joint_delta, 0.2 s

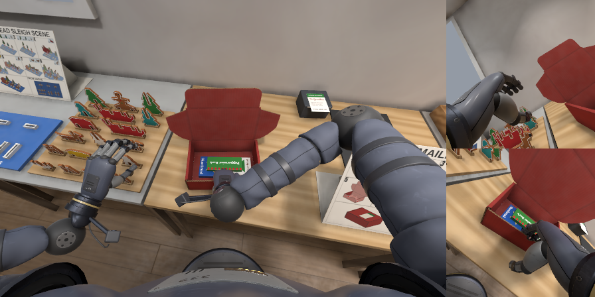R joints 73 12 -118 122 26 -94 122, 357 8 859, 0 0 -100, 100 1 0, 60, tips 15 10 124, 21 84 126, 4 84 125, -13 84 122, -27 86 109. L joints -9 84 -52 132 90 59 -41, 402 254 998, 82 -28 -50, -48 16 -86, 55, tips 15 -12 124, 21 -82 125, 4 -82 125, -13 -82 122, -28 -84 109. Torso joints 749. Base. Head 0 56. Camera 122 0 1449, 57 0 -82, 0 -100 0

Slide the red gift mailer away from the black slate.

R494494501503503485505498t500499500i500499500m500499500r500500500l500499500 L500499500500501499499501i500500500r500500500l500500500 B500500500
